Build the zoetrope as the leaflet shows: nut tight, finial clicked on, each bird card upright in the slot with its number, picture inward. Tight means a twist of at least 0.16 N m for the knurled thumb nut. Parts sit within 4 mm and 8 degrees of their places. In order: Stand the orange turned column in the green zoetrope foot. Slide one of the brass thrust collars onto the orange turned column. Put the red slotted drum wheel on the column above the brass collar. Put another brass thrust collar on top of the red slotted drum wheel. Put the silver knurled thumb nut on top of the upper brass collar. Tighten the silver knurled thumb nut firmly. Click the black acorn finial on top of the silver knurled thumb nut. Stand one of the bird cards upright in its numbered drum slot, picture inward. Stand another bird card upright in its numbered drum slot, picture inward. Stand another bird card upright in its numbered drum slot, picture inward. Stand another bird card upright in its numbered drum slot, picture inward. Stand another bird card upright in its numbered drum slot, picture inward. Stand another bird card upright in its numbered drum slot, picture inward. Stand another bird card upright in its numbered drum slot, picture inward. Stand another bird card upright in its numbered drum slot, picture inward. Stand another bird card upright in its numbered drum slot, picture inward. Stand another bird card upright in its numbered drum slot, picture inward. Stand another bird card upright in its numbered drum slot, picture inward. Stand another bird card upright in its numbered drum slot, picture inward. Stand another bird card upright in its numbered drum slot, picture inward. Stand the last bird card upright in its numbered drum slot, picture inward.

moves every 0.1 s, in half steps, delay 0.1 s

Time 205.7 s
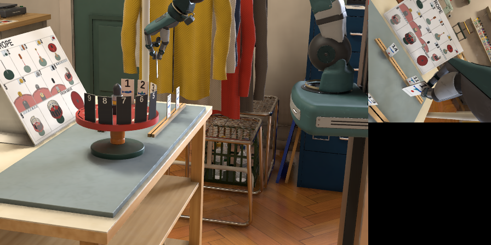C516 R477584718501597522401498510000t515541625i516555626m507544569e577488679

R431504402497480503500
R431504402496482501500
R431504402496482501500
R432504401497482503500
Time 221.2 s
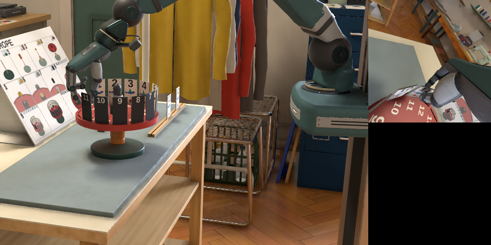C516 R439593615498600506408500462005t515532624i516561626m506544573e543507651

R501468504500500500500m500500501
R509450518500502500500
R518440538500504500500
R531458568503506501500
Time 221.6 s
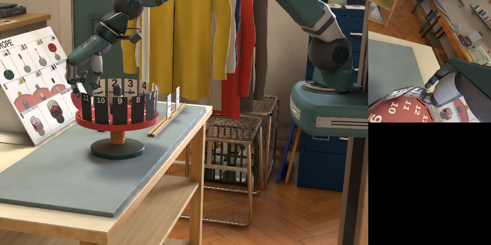C516 R440585617498600506407500463005t515533624i516561626m506544574e548503654

R541484589503510501500
R547498600502512499500
R547500602504512499500
R546500605504512501500
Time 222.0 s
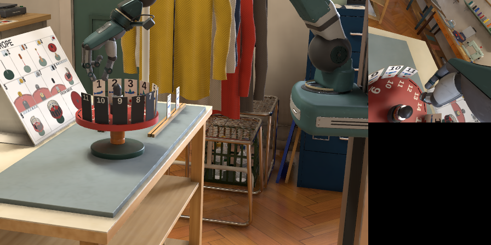C516 R449582634497600507405500469005t515533624i516561626m506544574e558495661

R544502605504514501500
R546504605504514499500
R546510605504516499500
R544518605504516501500
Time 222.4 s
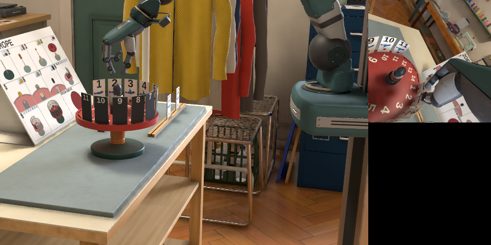C516 R459582655498600510402500478005t515533624i516561626m506544574e567490667

R544524605504516501500
R544528603504518499500
R545530603504518499500
R545532603504518499500
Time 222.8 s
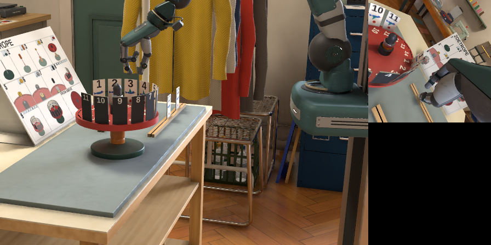C516 R467587673499599511401500489005t515533624i516561626m506544574e572489671

R545532603504520499500
R544532603504520499500
R544532603504520501500
R544532603504520501500
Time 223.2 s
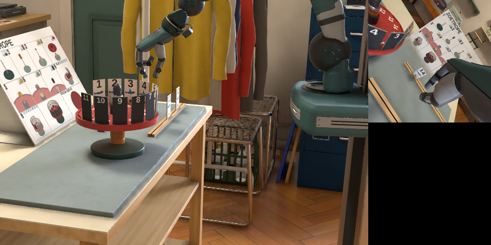C516 R478594695501599514400500504005t515533624i516561626m506544574e575488676

R545532603504522499500
R546532605504522499500
R545532603504522499500
R545532601504520499500
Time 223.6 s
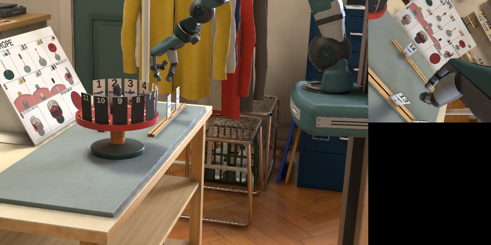C516 R486600712503599515402500518005t515533624i516561626m506544574e575488679

R543530595504520499500
R533526573504514499500
R522520549502510499500
R509510526
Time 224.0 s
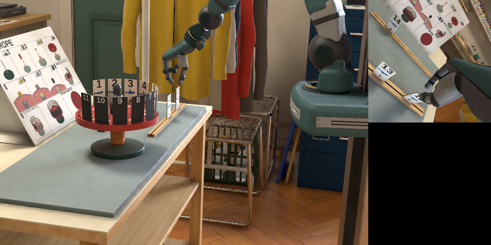C516 R495606731506599516405501531005t515533624i516561626m506544574e572490686

R504504511
hold
hold
hold
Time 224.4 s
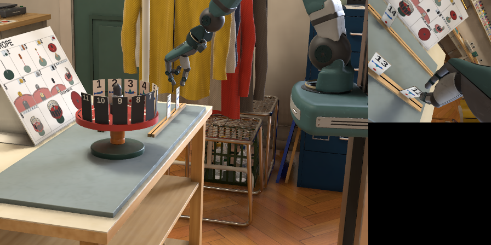C516 R495607733506598516405501532005t515533624i516561626m506544574e572491687

hold
R501514502
R501528502
R499536503
R498534501t500505500i500494500
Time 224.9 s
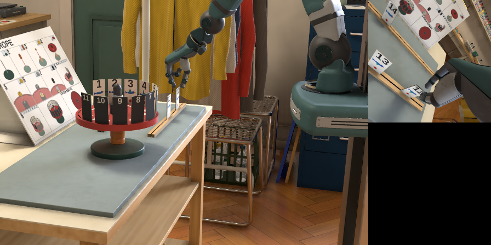C516 R495610733506598516405501532005t515533624i516561626m506544574e570491688

R500522500
R500510500t500505500i501494500
Rt500505500i501493499
Rt500505500
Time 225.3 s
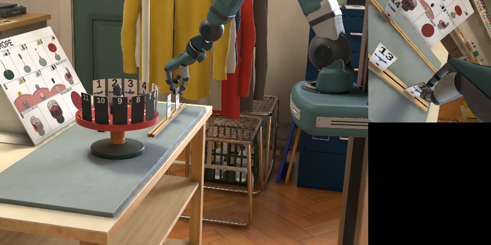C516 R495615733506598516405501532000t515537624i516556626m506544574e567493690

Rt500503500i500497500
Rt500504498i500496498m500500499
Ri501495498m500500497
Rt500506498i501493498
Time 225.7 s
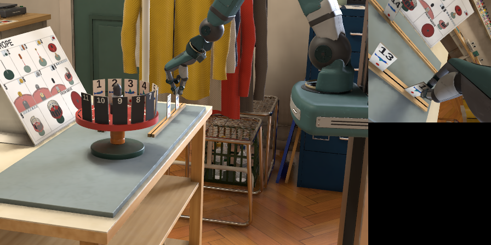C516 R495615733506598516405501532000t515539625i516553626m506544574e567493690

Ri501494499m500500497
Rm500500497
R502498499
R502486499
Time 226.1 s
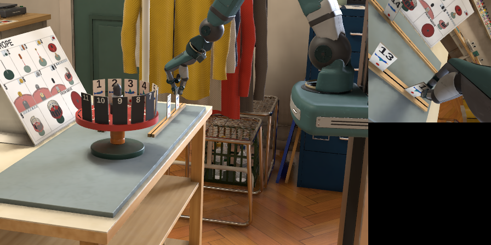C516 R495615733506598516405500532000t515539625i517552626m506544570e567493690

R499468496
R486444484501496502500
R470432464501490502500
R450444439498484501500
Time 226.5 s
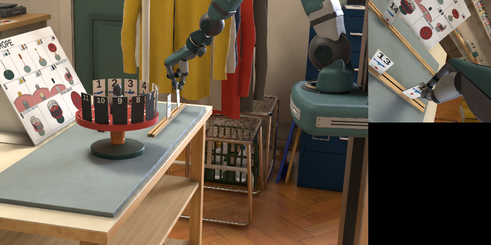C516 R494609732505598516405500531000t515539625i517552626m506544569e571491687

R435466419496480501500
R427478409497480503500
R426480406497480503500
R425478404497480503500
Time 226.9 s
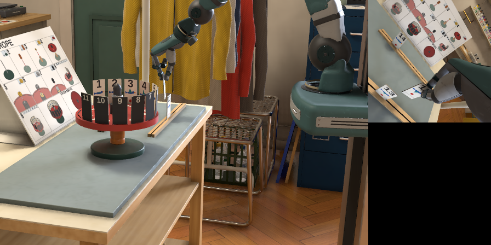C516 R482600718502599516402499519000t515539625i517552626m506544569e571490681

R425480404497480503500
R425480404497480503500
R425480404497482503500t502506499i501496499m500500499
R425480404497482503500
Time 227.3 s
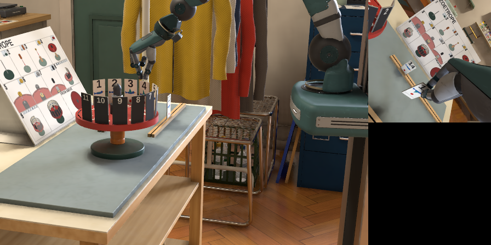C516 R465595697498599514400497504000t515539625i517552626m506544569e564492677

R425480404497484503500
R427480403497484503500
R427480405497486503500
R427478405495488504500
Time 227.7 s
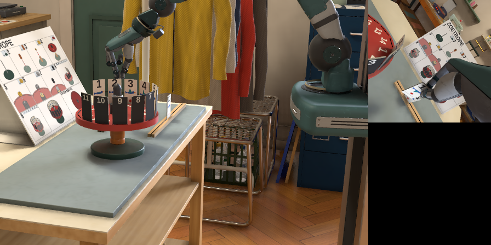C516 R452591681495599512400496493000t516539625i517552626m506544568e558495673

R427478405494488502500
R427480405496488501500
R429484402497488503500
R434490400497488503500
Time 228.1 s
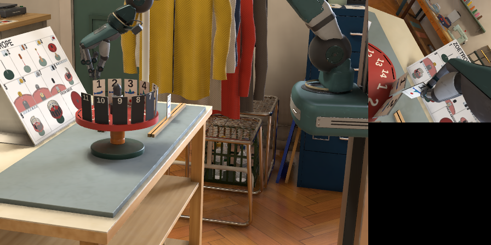C516 R436587662494599509401495485000t516539625i517552626m506544568e549501668

R446494396497488503500
R460498389497488503500
R478500387495488504500
R511504400495488504500
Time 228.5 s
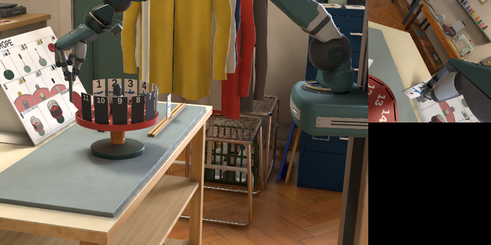C516 R424585641492599506403494476000t516539625i517552626m506544568e540509661

R541508424496490501500
R552508460496496501500
R543508491
R525506504
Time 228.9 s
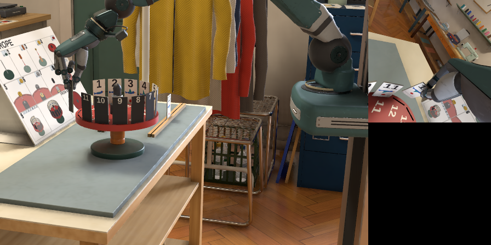C516 R431587626490599503405491470000t516539625i517552626m506544568e544506656

hold
hold
hold
R499504504498504494500
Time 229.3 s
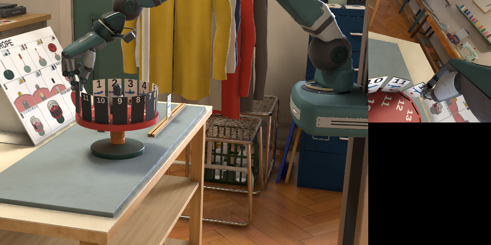C516 R433587626490599503405491470000t516539625i517552626m506544568e544506656

R499506504497508491500
R499508504497506492500
R499508504499504496500
R499508504
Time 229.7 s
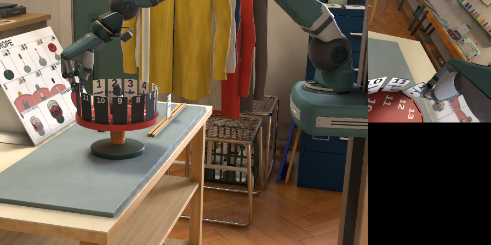C516 R433589627494600501404495474000t516539625i517552626m506544568e543507656

R499508503
R501508502
R501508502
hold
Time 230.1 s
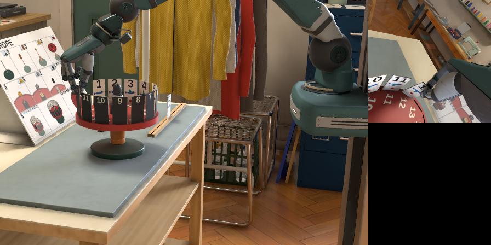C516 R433590627495600501403495475000t516539625i517552626m506544568e542507656

hold
hold
R501504496499500498500
R500506489501500496500
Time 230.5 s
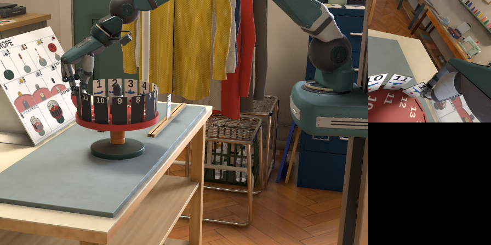C516 R433591627495600501403496475000t516539625i517552626m506544568e542508656

R501508485500500494500
R503506484499500492500
R507504478498500494500
R511502473497500497500
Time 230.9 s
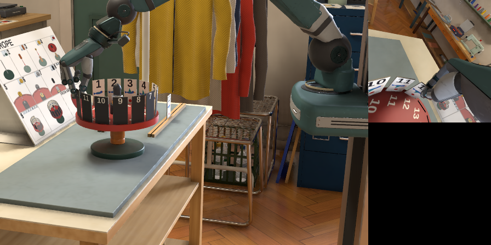C516 R433592624500600501403500475000t516539625i517552626m506544568e541509655

R512502474
R510502481497500499500t501505498i500497499
R505500490t501502500i500499500
Rt500499500i500501500
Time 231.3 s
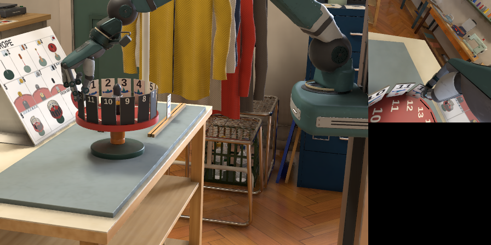C516 R435593620501600499403500475000t515539625i517552626m506544568e542509653

Rt501497500i500503500
Rt501495500i500505500
Rt501492499i499510499m500500503
Rt500495499i499507499m500500504
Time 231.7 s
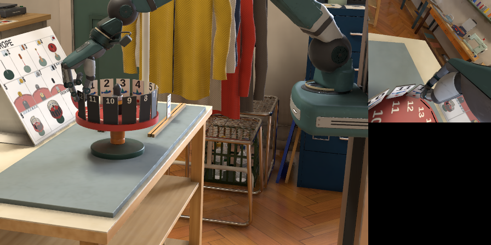C516 R435592619501600499403501475000t515536625i517555626m506544568e542509653

Rt500498500i499504500m500500502
Rt500501500m500500502
R500496500m500500502
R500482500
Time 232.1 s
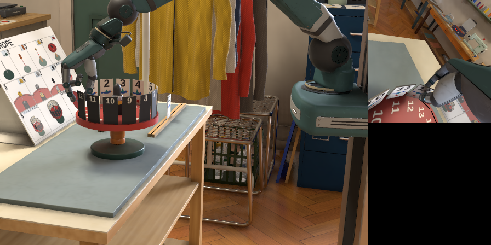C516 R435592619501600499403501475006t516532625i516562626m506544572e542509653

R504464505m500500502
R515450524500502500500
R528446547500506500500
R544464574500510500500
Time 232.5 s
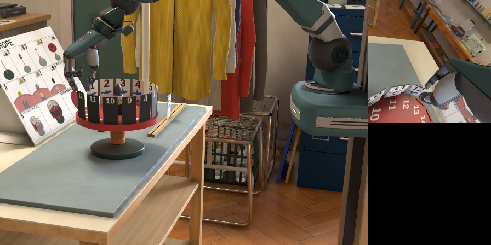C516 R438583624500600499403500477005t516533625i516562626m506544574e547504656

R555486593502512499500
R560498602502514499500
R561500604502514499500
R559504606502516499500
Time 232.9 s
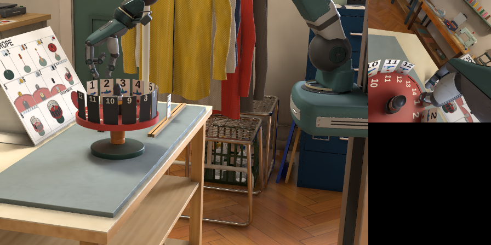C516 R449582641500600499401500485005t516533625i516562626m506544574e556497662

R559508606502516499500
R559518604502518499500
R559528604502518499500
R556538603502518499500
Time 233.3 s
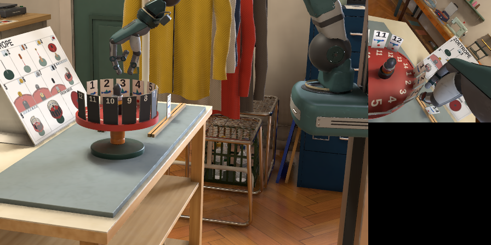C516 R461584661499600500400499497005t516533625i516562626m506544574e567491668

R556544601503518497500
R555548599501520497500
R555548599502520499500
R556548601502522499500
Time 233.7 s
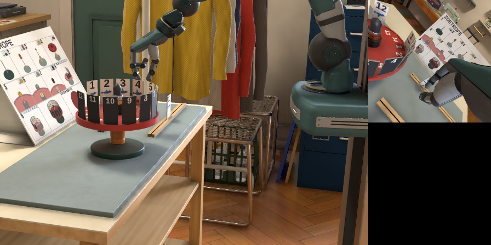C516 R473593680500600501401500511005t516533625i516562626m506544574e572489672

R555548599502522499500
R554548597502522499500
R550546592502520499500
R540536575502516499500
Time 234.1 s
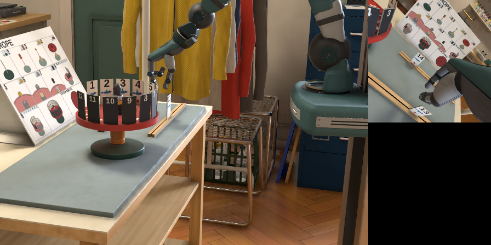C516 R484603699500600501403500526005t516533625i516562626m506544574e573489676

R527524552502512499500
R515512529
hold
hold
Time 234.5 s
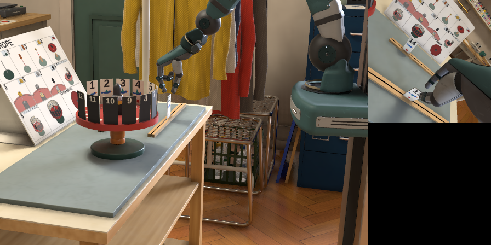C516 R489607708501600502405500533005t516533625i516562626m506544574e572489680

R501500502
R501502502
R501514502
R501528502
R501536502
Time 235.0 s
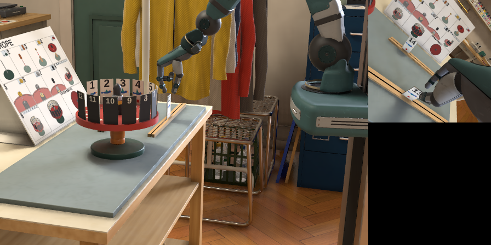C516 R489609708501600502405500533005t516533625i516562626m506544574e570490681

R499534503t499506500i500494500
R500522500
R500510500t500506500i501494500
Rt500506500i501493500
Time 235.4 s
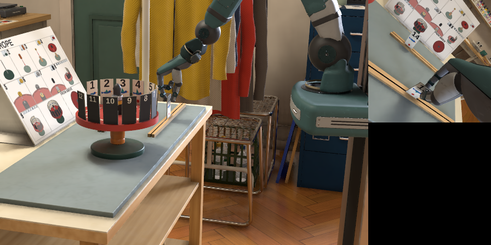C516 R489615708501600502406500533000t515536625i516558626m506544574e567492682

hold
Rt500505498i500494498m500500499
Rm500500497
Rt501506498i501494498
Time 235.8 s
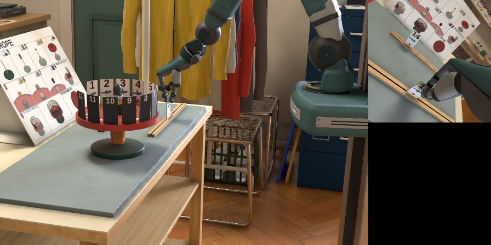C516 R489615708501600502406500533000t515540625i516553626m506544574e566492682

Rm500500497
R500498500m500500497
R500486500
R497470499
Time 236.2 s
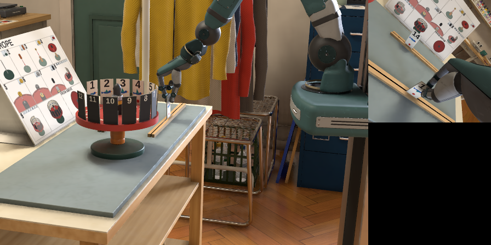C516 R489615708501600502406500533000t515540625i516553626m506544570e567491682

R487446488500496500500
R472432474500492500500
R449440453498488501500
R430458436497486503500
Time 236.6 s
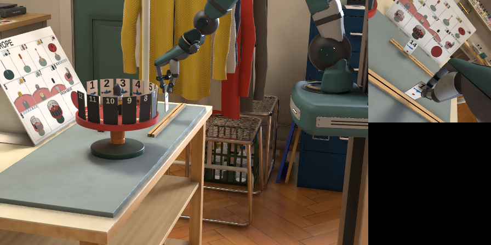C516 R485603705500600502404500529000t515540625i516553626m506544569e573489678

R420470427497484503500
R419474423497484503500
R420474420497486503500
R418474421495486504500
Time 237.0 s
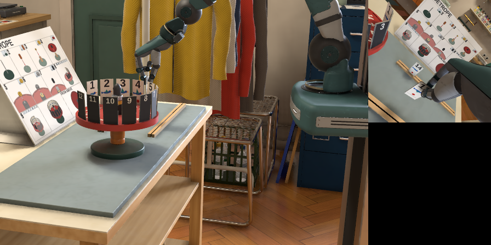C516 R469597691499600501402499519000t515540625i516553626m506544569e566491675

R418472421497488503500
R419472423496488506500
R421474422496490506500
R421474422495490504500
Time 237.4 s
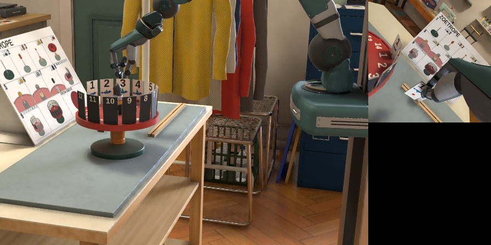C516 R454592678497600498401497511000t515540625i516553626m506544569e560494673

R421474422497490503500
R420476420497490503500
R425484416495490504500
R432490412495490504500
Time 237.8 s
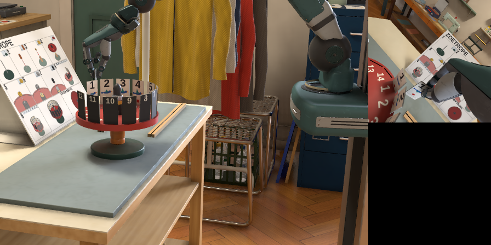C516 R435586660495600495400495503000t515540625i516553626m506544569e547502667

R444496403495490504500
R460500400495490504500
R491506405495490504500
R523510422495492504500
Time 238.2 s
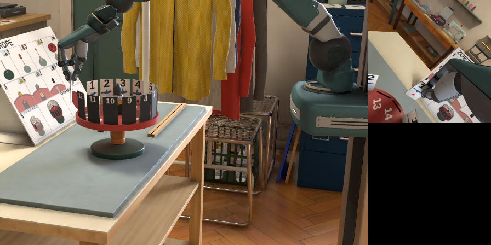C516 R425586641494599492400494496000t515540625i516553626m506544569e540509661

R539508454495496504500
R537506485
R523506498
hold
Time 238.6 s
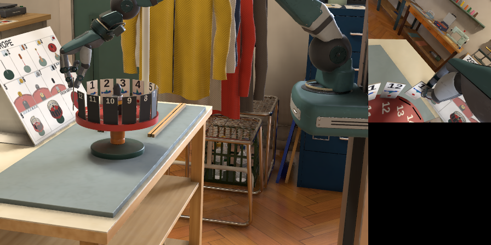C516 R431587633492599489401492493000t515540625i516553626m506544569e544506659

hold
hold
R504504499499502496500
R506508500499504492500
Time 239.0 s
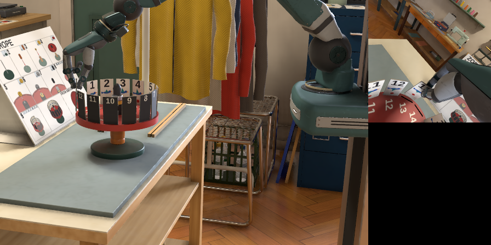C516 R432588633492599489401492493000t515540625i516553626m506544569e544505659

R504510501499502492500
R501508502
R501508502
R501508502
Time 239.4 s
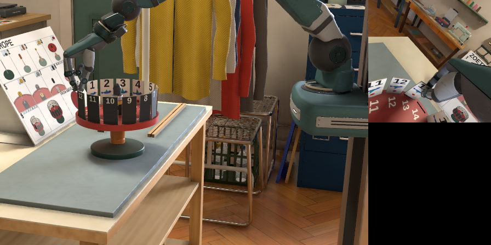C516 R433590632496599489400496495000t515540625i516553626m506544569e543506659

R501510502
R499508503
hold
R500500500
